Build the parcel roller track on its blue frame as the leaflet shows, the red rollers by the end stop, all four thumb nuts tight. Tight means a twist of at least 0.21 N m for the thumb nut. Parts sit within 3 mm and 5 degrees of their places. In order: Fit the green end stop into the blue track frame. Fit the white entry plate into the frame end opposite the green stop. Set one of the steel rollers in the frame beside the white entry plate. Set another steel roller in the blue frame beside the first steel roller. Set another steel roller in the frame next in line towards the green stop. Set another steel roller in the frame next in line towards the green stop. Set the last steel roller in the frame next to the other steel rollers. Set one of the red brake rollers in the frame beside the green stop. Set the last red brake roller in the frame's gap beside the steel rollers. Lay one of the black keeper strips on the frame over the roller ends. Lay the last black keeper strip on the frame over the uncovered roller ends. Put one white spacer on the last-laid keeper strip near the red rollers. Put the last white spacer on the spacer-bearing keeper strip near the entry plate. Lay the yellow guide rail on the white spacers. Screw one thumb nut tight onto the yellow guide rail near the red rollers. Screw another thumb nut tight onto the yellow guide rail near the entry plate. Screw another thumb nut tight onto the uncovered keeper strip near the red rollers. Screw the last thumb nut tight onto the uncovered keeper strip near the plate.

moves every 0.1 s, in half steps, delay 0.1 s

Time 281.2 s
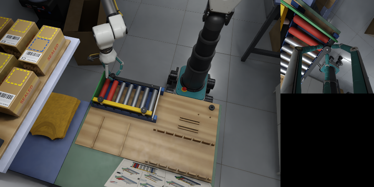C561 R456725408500600500517500598035t500476699i521512699m479512700e451618494

hold
Rt500505500i497498501m505497500
R503498501501502502500
Rt500505500i496498500
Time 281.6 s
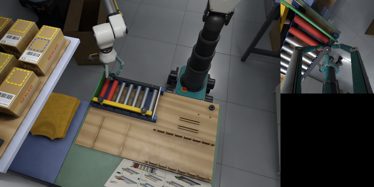C561 R456725408500600499517501599031t500478699i519511700m481511700e451617494

R503498503500510500500t500501499m502499499
R503498503500548500500t500506498i492496497m508495497
R503498501500594500500t500510496i488493495m513493495
R503498501500626500500t500512497i486493495m514492495
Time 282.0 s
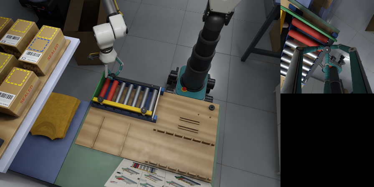C561 R456725409500600499531501595025t500481699i517508699m484510699e451617494

R503496501500640500500t500511497m513491495
R503496501500644500500i486495496
R503496501500646500500i485495495m513489495e497494497
R503496501500648500500t500511497i484494495m514488495
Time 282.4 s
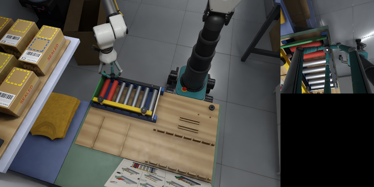C561 R456725409500600500590500544023t500482698i516508699m485510699e451618494

R503496501500648500500t500513496i482493494m516487493
R503496501500646500500m518487493
R503496501500646500500t500514495i480492493m519486492
R503496501500646500500
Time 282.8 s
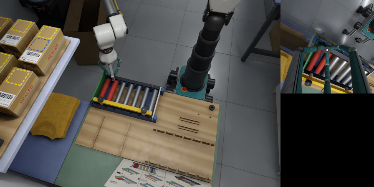C561 R456725409500600500593500462023t500482698i516508699m484510699e451617494

R503496501500646500500
R503496501500646500500
R502496499500638500500
R500496500500600500500
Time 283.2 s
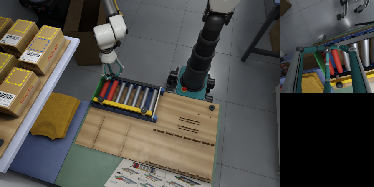C561 R456725409500600500534500406023t500483698i515508699m484510699e451618494

R501496502500556500500
hold
hold
hold
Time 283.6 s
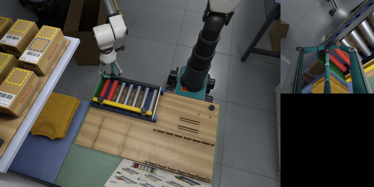C561 R456725409500600500500500400023t500482698i516508699m485510699e451618494

hold
Rt500507498i490496497m509492496
R501496502500498500500t500499500i500500501m500500501
Ri501500500m499500500
R503496501500490500500t500499500i501501500m499501500
R503498501500450500500t500498500i501501499m498501499
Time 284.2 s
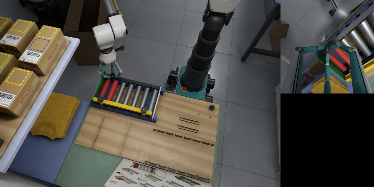C561 R456725409500600500501500400027t500481698i518509700m483511700e451618494

R503498501500406500500t500498500m498501500
R503500501500374500500t500498500i501501500
R503500501500360500500t500500499
R504498500500356500500t500501500i501500500
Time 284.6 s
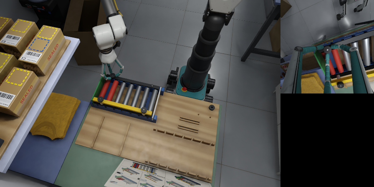C561 R456725409500600500550500414030t500478698i519511699m482512699e451618494

R504498500498354501500t500501500
R503498503498354501500t500499501i501500500m498501500
R503498503498354501500t500498501i501501500
R503498501501354502500t500497501
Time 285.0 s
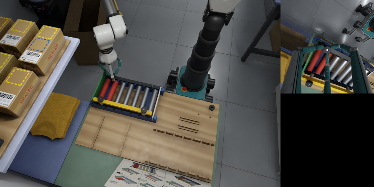C561 R456725409500600500598500480031t500479699i520510699m481512699e451618494

R503496501501354502500i501501500m499500500
R503498501500354500500
R503496501500354500500
R503498501500354500500
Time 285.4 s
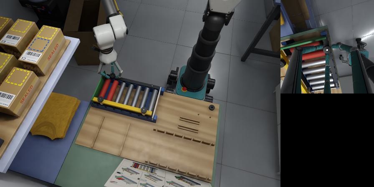C561 R456725409500600500580500560035t500476699i521511699m479512699e451618494

R503498501498362501500
R503498501498400501500e498494501
Rt500499500
R503496501500480500500
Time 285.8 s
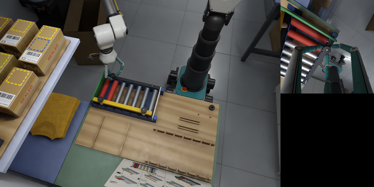C561 R456726409500600499522501598035t500476699i521511699m479512699e451618494

hold
hold
hold
Rt500505500i496498500m504497500
hold
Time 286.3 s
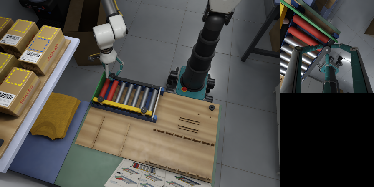C561 R456725409500600500517500599035t500475699i521511699m479512699e451617494

R503496501500502500500
R503496501500510500500i499500500
R503496501500548500500t500507498i492495497m509495497
R503498501500592500500t500512496i485492495m515491494
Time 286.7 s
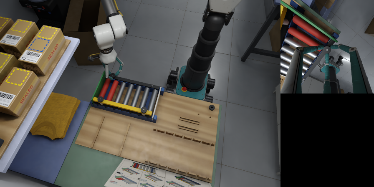C561 R456725409500600500521500598027t500480699i518510699m483510700e451617494

R503498501500626500500t500514495i483490494m517489493
R503498501500640500500
R503496501501642502500i484491494m516488494
R503496501501644502500
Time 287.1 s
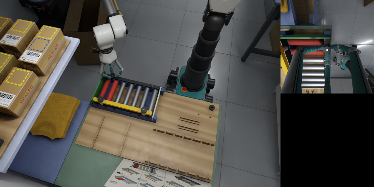C561 R456726409500600500578500562023t500482698i516509698m485510699e451618494

R503496501500644500500t500513496i483491494m517487493
R501496502500644500500t500514495i482490493
R501496502500644500500
R501496502500646500500m517486492
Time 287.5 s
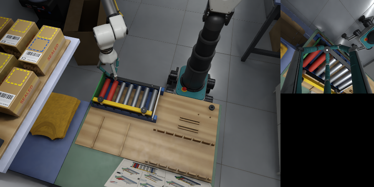C561 R456726409500600500599500485023t500482698i515509698m485510699e451618494

R501496502500646500500t500514496i482489493
R501496502500646500500
R501496502500644500500e498496494
R503496501500636500500
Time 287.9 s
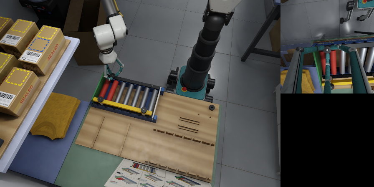C561 R456726408500600500554500416023t500482698i515509698m485510699e451618494

R503496501500598500500
R503496503500554500500
hold
Rm516485493
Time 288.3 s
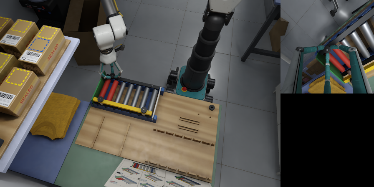C561 R456726408500600500505500400023t500482698i516509698m485510699e451618493

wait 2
Rt500507498i491495497m509492497
Rt500500499i500499500m501500500
R502496504500498500500t500499500i501500500m500501500
R501498502500490500500t500498500i501500500m499501500
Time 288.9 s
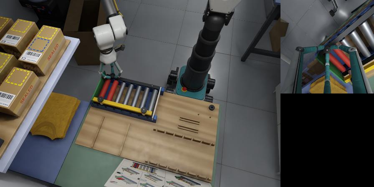C561 R456726408500600500504500400024t500481698i516510699m484510699e451618494

R503498501500452500500t500498500i502500499m498500499
R503498501501408502500t500497500i502500499m498500499
R503496501501374502500t500499500
R503496501500360500500
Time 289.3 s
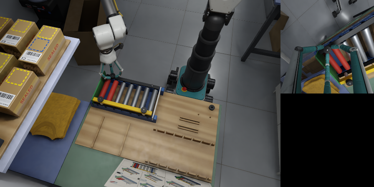C561 R456726409500600500526500403029t500479698i519511698m483511699e451618494

R503496501500358500500t500499501i501501501m498501501
R503498501500356500500t500498501i501501501m498501501
R503498501500356500500i501501501
R503498501500356500500t500499500m499500500
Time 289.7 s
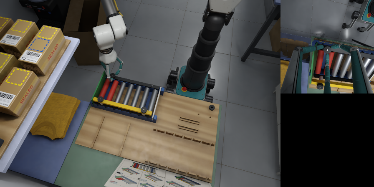C561 R456726409500600500588500452033t500477699i520511699m481512699e451618494

R503496501500356500500t500499500i501501500m499500500
R503496501498356501500
R503496501498356501500
R503498501498356501500
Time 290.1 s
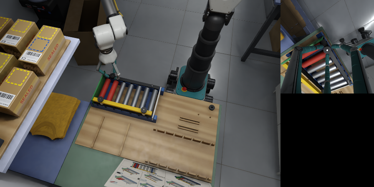C561 R456726409500600500594500533035t500476699i521512699m480512699e451618494

R503498501500356500500
R503498501500362500500
R503496501500402500500
R503496501500446500500
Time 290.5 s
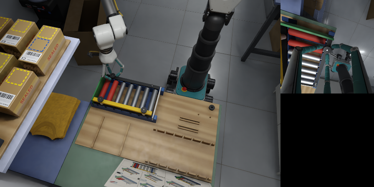C561 R456726409500600500540500592035t500476699i521512699m479512699e451618494

hold
hold
hold
hold
